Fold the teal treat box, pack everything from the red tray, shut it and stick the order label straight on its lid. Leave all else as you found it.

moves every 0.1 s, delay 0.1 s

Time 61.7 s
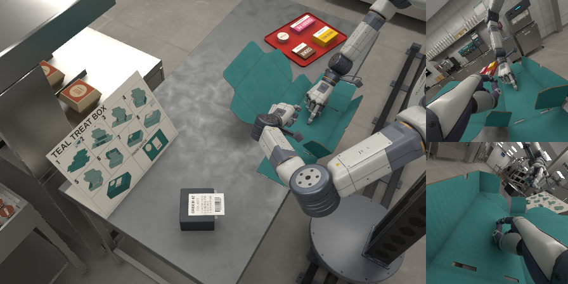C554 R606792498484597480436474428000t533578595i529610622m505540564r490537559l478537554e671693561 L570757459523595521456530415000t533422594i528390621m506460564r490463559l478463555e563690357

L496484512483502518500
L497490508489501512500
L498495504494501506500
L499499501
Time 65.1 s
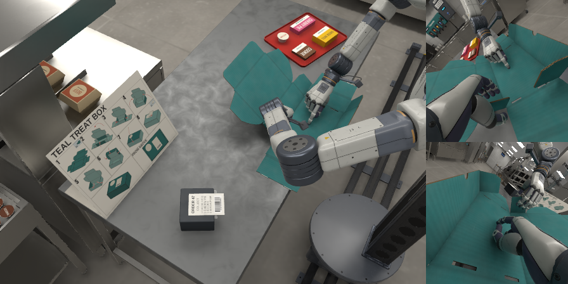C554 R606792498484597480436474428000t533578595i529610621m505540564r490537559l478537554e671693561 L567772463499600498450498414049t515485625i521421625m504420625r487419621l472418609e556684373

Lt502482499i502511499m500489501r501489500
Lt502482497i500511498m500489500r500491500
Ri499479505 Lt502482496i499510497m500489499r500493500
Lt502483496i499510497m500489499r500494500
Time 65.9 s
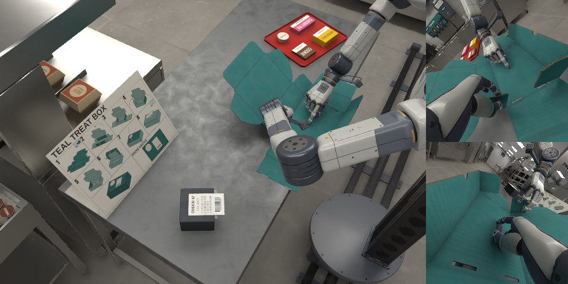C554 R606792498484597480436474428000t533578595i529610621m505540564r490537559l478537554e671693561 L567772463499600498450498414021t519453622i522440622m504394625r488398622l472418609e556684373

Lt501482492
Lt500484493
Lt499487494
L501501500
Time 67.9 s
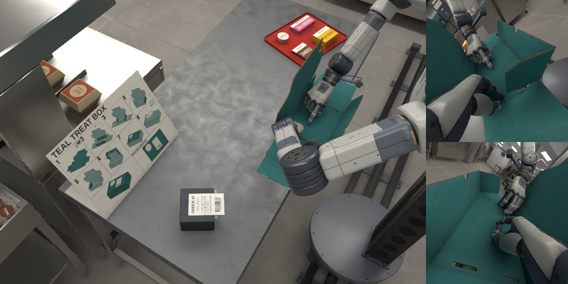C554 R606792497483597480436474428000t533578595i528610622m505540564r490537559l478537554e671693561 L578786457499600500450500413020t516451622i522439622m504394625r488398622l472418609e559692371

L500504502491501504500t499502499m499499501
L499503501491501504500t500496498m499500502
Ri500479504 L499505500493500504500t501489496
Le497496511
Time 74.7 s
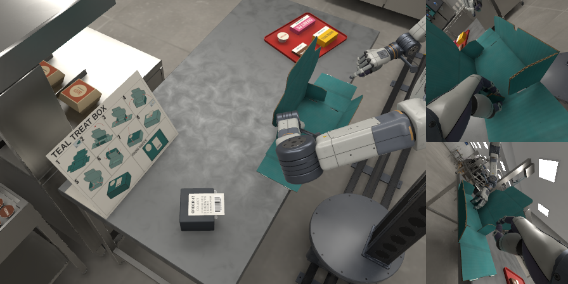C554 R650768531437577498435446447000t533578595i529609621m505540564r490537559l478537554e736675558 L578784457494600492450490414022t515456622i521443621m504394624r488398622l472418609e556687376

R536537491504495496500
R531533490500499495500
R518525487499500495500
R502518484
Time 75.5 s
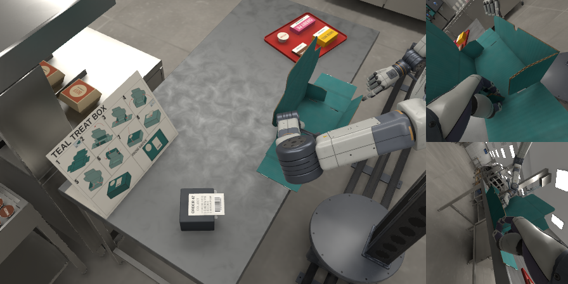C554 R663787522441581499438454436000t533578595i529609621m505540564r490537559l478537554e737686554 L578784457494600492450490414022t515456622i521443621m504394624r488398622l472418609e556687376

R471486509
R468485509i500499501
R464488504500498500500
R461491498500495501500i499501500
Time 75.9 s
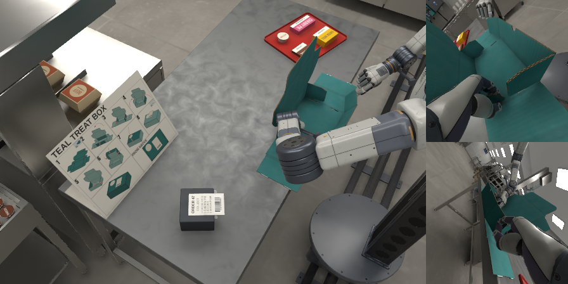C554 R651783523441581499438454436000t533578595i529608622m505540564r490537559l478537554e735686555 L578784457494599492450490414022t515456622i521443621m504394624r488398622l472418609e556687376

R460496491500489501500i500503499
R460500486500482501500i500504499
R465504480500479501500
R471506475500478501500
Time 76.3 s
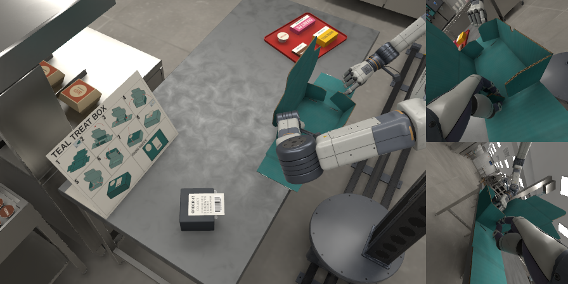C554 R635780519441580490450454427000t533578595i529609622m505540564r490537559l478537554e726692558 L578784457494599492451490414022t515456622i521443621m504394624r488398622l472418609e556687376

R480509471500479501500i500503499
R488512469501479501500i500501499
R495513473501482500500i500501499
R499511480500485500500
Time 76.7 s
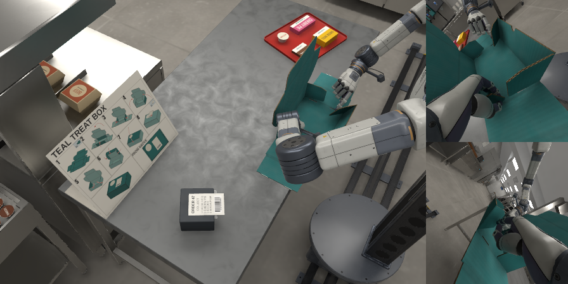C554 R626784506445579473476453415000t533578595i529612621m505540564r490537559l478537554e710699559 L578784457494600492450490414022t515456622i521443621m504394624r488398622l472418609e556687376

R501507489500491500500
R500503496500496500500i501500500
Ri500499500
hold
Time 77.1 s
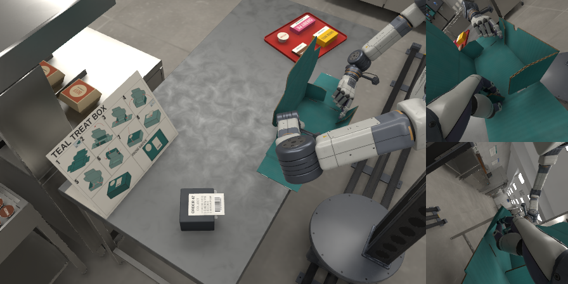C554 R626787500449579465489454412000t533578595i528611621m505540564r490537559l478537554e704701559 L578784457494600492450490414022t515456622i521443621m504394624r488398622l472418609e556687376

hold
R499501501i501499500
R498502501499501501500i501499501
R499498503499503501500i501499501
R502491506500506500500e509492503
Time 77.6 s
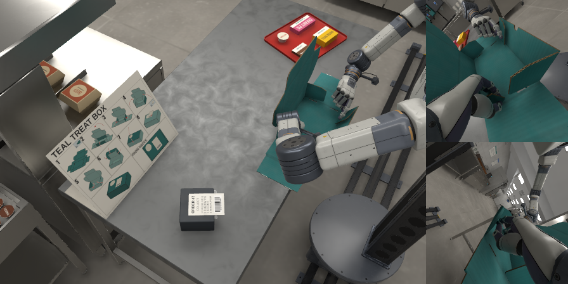C554 R626787500449578465489453412000t533578595i529610621m505540564r490537559l478537554e704702559 L578784457494600492450490414022t515456622i521443621m504394624r488398622l472418609e556687376

R505481510500509500500
R507473514499512499500
R504468514499512499500
R497466511500508500500
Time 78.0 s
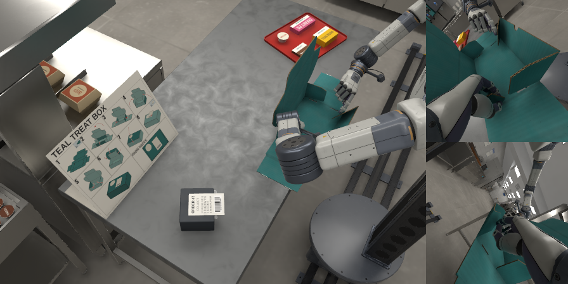C554 R628779504445578471478453415000t533578595i529609622m505540564r490537559l478537554e711696561 L578784457494600492450490414022t515456622i521443621m504394624r488398622l472418609e556687376

R495468509500505500500
R499474508499503500500
R510480510501501502500
R521484513503497504500
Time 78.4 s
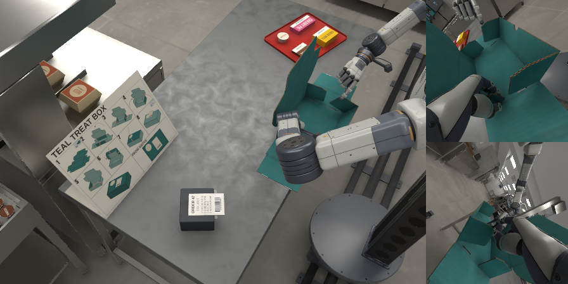C554 R627766508443579476469453417000t533578595i529609622m505540564r490537559l478537554e718687563 L578784457494600492450490414022t515456622i521443621m504394624r488398622l472418609e556687376

R529487516503496504500
R534488517502496502500
R532491513500499499500
R525496508496504496500
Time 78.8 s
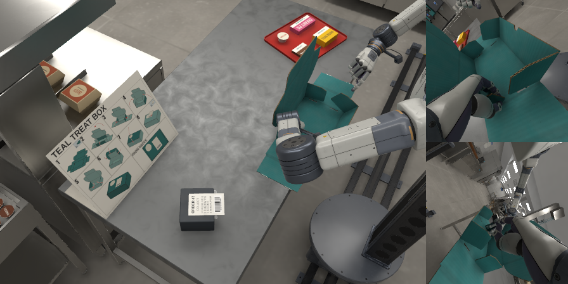C554 R639760515440577477475455414000t533578595i529609622m505540564r490537559l478537554e727676562 L578784457494600492450490414022t515456622i521443621m504394624r488398622l472418609e556687376

R515499504495506496500
R505500502
hold
R499501501
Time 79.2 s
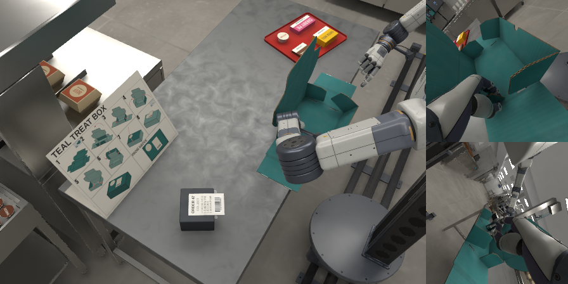C554 R646758517442578477469452418000t533578595i529609622m505540564r490537559l478537554e731671561 L578784457494600492451490414022t515456622i521443621m504394624r488398622l472418609e556687376

hold
R500501500500500499500
R499501500499500499500
R499502498497501499500
R500503496495502499500
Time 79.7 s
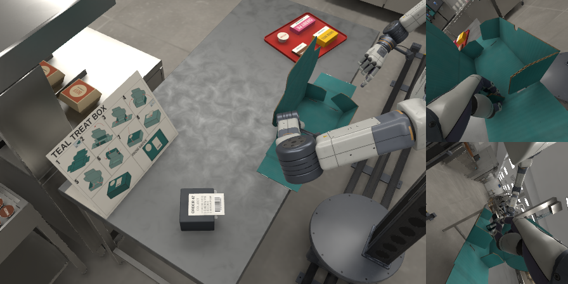C554 R646758516443579476469452418000t533578595i529609622m505540564r490537559l478537554e731671561 L578784457494600492450490414022t515456622i521443621m504394624r488398622l472418609e556687376

R501504494494503498500
R501505493493503498500
R501507492491504498500e501512497
R501507491489506498500e503515495
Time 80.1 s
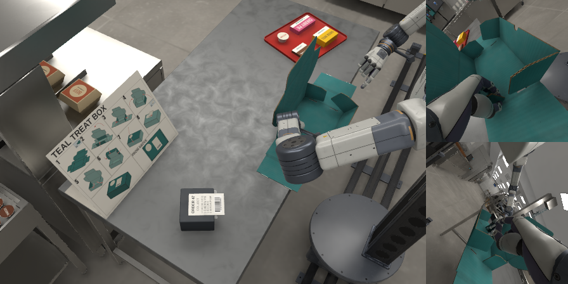C554 R647760514444578472465447423000t533578595i529609622m505540564r490537559l478537554e731673561 L578784457494600492450490414022t515456622i521443621m504394624r488398622l472418609e556687376

R503508490488507497500e505515494
R502508491488508497500e503514495
R503509492487509497500e506515493
R504509493487510497500e510515490
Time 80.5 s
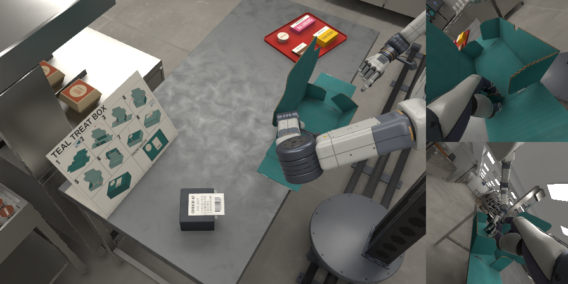C554 R648763509444575465455436437000t533578595i529609622m505540564r490537559l478537554e732680559 L578784457494600492450490414022t515456622i521443621m504394624r488398622l472418609e556687376

R507510494487511496500e511514489
R508510496487512496500e511513488
R509510498488513496500e513512487
R511511500489514496500e515510486
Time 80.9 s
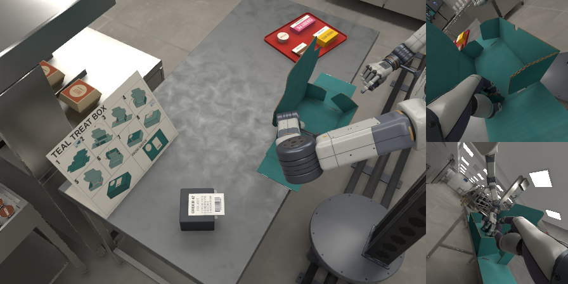C554 R651766506442571460443429458000t533578595i529609622m505540564r490537559l478537554e736686555 L578784457494600492450490414022t515456622i521443621m504394624r488398622l472418609e556687376

R513511502490513496500e515509485
R514511504490513496500e515506485
R515510505492513496500e515504486
R515510506493512496500e515503486
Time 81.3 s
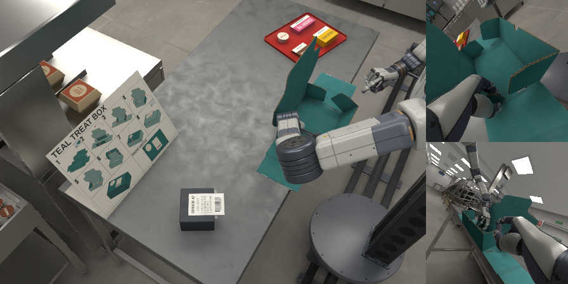C554 R656771507438568461433428481000t533578595i529609622m505540564r490537559l478537554e742689549 L578784457494599492450490414022t515456622i521443621m504394624r488398622l472418609e556687376

R515509506494511496500e513501488
R513508506495509497500e511500490
R511506505497508497500e509500491
R509504504498506498500e507499493
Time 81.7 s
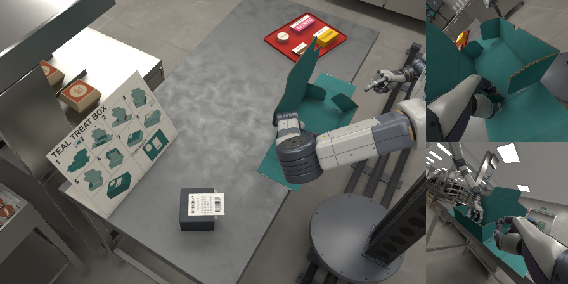C554 R662774509436568465427431499000t533578595i529609622m505540564r490537559l478537554e748690544 L578784457494600492450490414022t515456622i521443621m504394624r488398622l472418609e556687376

R506503503498504498500
hold
R500501501
hold
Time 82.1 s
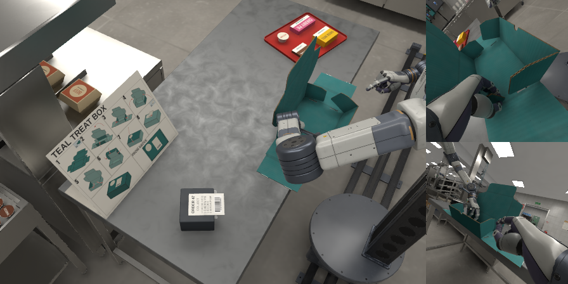C554 R665775510436569467426433505000t533578595i529609622m505540564r490537559l478537554e750690542 L578784457494600492450490414022t515456622i521443621m504394624r488398622l472418609e556687376

hold
Rt500498502i499500500
Rt499484516i497500501m500498512r500498504l501500501
Rt494457529i495498502m499511540r500499528l502495512
Rt489432527i494497502m499542556r497528558l500506540
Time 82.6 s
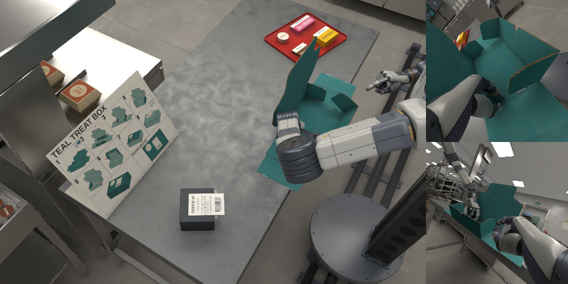C554 R665775510436569467426433505000t533569605i527610622m506538572r490536562l478537555e750690542 L578784457494600492450490414022t515456622i521443621m504394624r488398622l472418609e556687376

Rt486429512i495496501m498565544r497563556l495540552
Rt487450500i497498501m499554519r498563531l493566534
Rt492475496m500528502r500538505l495555508
Rm500510499r500517498l497526495
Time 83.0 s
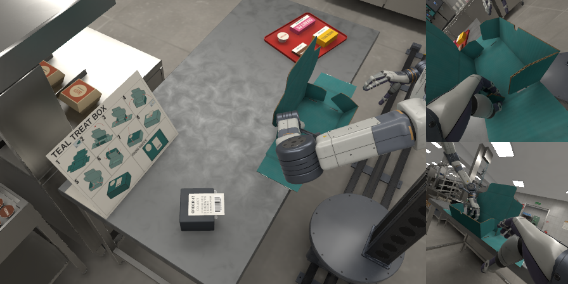C554 R665775510436569467426433505096t517493625i521606624m504601626r487595624l474585609e750690542 L578784457494600492450490414022t515456622i521443621m504394624r488398622l472418609e556687376

Rr500509498l500511495
Rt501505501i501508497m500507499r500507498l500503499
Rt502510502m500508499r499511496l500503498
Rt503525504i501508497m500507499r499509497l500503499
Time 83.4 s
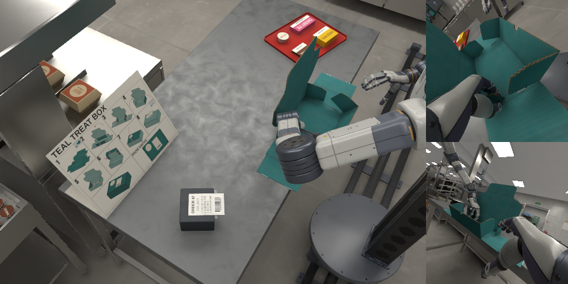C554 R665775510436569467426433505096t516492624i522610622m504609624r487607621l472602604e750690542 L578784457494600492450490414022t515456622i521443621m504394624r488398622l472418609e556687376

Rt502524503m500506499r499507498
Rt502524501m500505499r500503499
Rt502522499l500501500
Rt502517498l500499501
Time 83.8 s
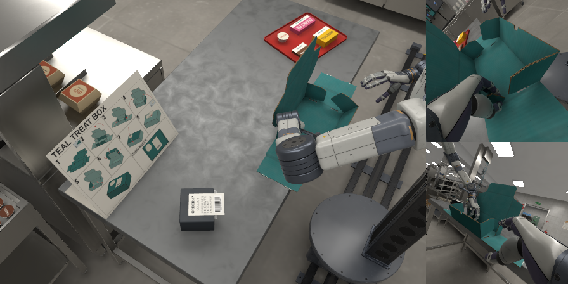C554 R665775510436569467426433505081t519520627i522614621m504617623r487616618l472604602e750690542 L578784457494600492450490414022t515456622i521443621m504394624r488398622l472418609e556687376

Rt502512498l499500500
Rl500501500
hold
hold
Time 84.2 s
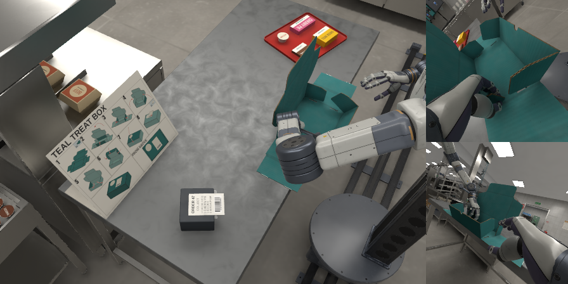C554 R665775510436569467426433505066t521535625i522614621m504618623r487617618l472604603e750690542 L578784457494600492450490414022t515456622i521443621m504394624r488398622l472418609e556687376

R499507499501504504500
R499514496502508509500t500501500
R499523493503514515500l500499501
R498530491504518519500
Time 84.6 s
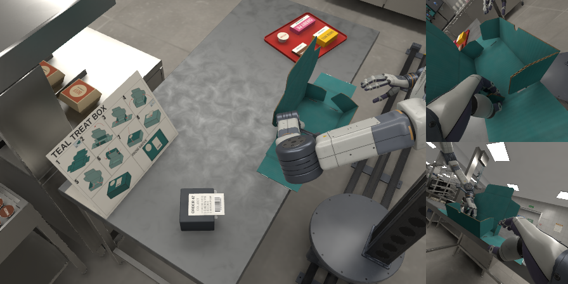C554 R665779510427563473433427510065t521536625i522614621m504618623r487617618l472605602e752695537 L578784457494600492450490414022t515456622i521443621m504394624r488398622l472418609e556687376

R496535491504519518500l499500500
R494537493503516516500l500501500
R492542497502510510500
R491546501501505505500
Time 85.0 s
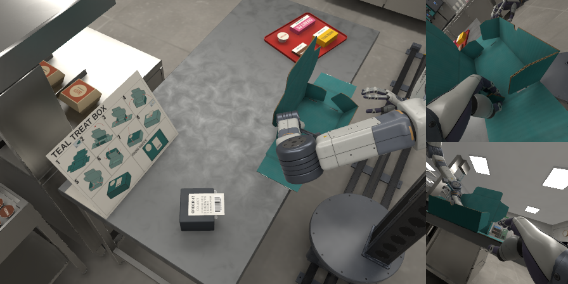C554 R663793507410543496457412520065t521536625i522614621m504618623r487617618l472604602e748718514 L578784457494599492451490414023t515456622i521443621m504394624r488398622l472418609e556687376

R490542505
R489534506
R484522511l500499500
R478511514
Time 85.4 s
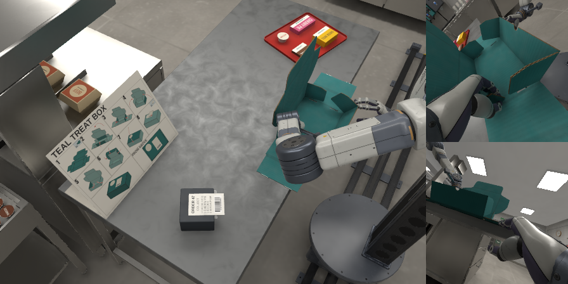C554 R658808508408540499461410520065t521536625i522614621m504618623r487617618l472605602e731734504 L578784457494599492450490414022t515456622i521443621m504394624r488398622l472418609e556687376

R477502515l500498501
R480496513500499499500l501497502
R488486509499496498500l501497502
R496478504498493497500l501499501
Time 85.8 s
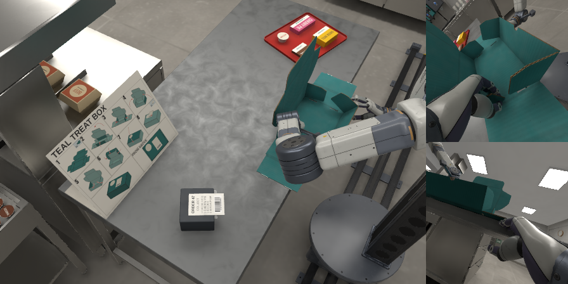C554 R650808514409541497459411520065t521536625i522614621m504618623r488615618l472602603e725736506 L578784457494600492450490414022t515456622i521443621m504394624r488398622l472418609e556687376

R496472502497490497500m501501500l500502499
R494471501496487497500l499503498
R492472498495486495500m502503500
R494476494496486494500i501504498m500501500
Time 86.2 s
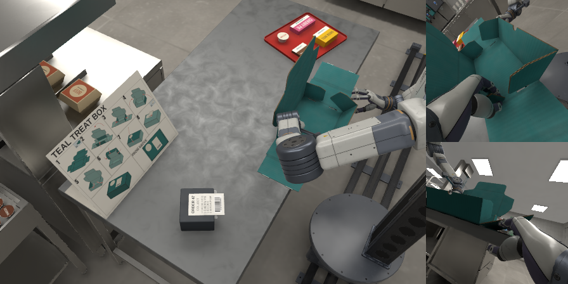C554 R649798513412545482453414517064t521536625i521612622m504619623r487616618l473601604e735727516 L578784458494599492451490414023t515456622i521443621m503394624r488398622l472418609e556687376

R495479494497486492500i502504498
R496483497498487490500i503504498m499499500l499504498
R498487496495493489500i504504498
R499490492491499490500i504504498
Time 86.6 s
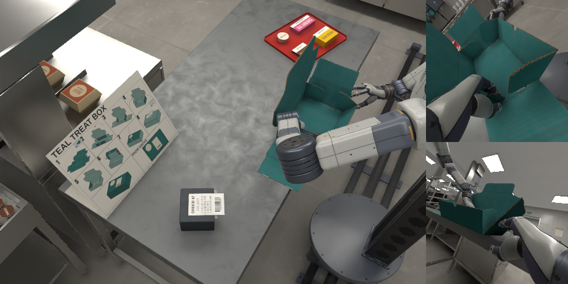C554 R647790510424554465439421511063t521536625i522610623m504619623r487617618l472603603e739717529 L578784457494599492451490414023t515456622i521443621m503393624r488398622l472418609e556687376

R499492489488504491500e509489505
R499492488487507492500
R499493488487509492500i501505498
R498493488487509493500i499505498
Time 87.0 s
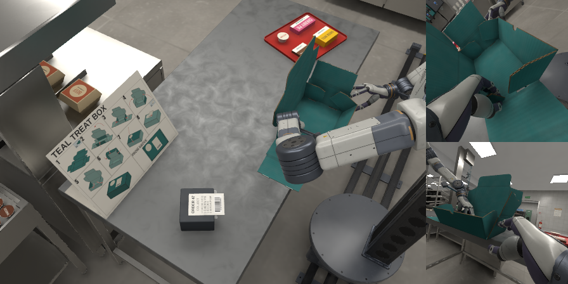C554 R648786506429558460430434528063t521536625i523609623m504619624r487617618l472605602e743712532 L578784457494600492451490414023t515456622i521443621m503393624r488398622l472418609e556687376

R497493489487509493500i497505498
R496492489488508492500i497504498
R496491489488508492500i499504498
R496491490487508493500i502504498
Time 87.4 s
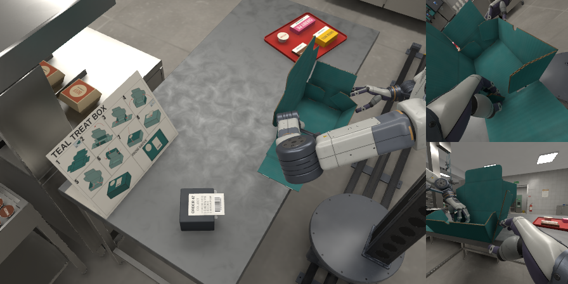C554 R647783501430558458429449548065t521536625i519614621m504619624r487617618l472605602e748710528 L578784457494599492451490414023t515456622i521443621m503393624r488398622l472418609e556687376

R492491493486508493500i506504498
R486491496486507494500i507504498
R481491498486506496500i507504498
R478492501487504497500i506504498
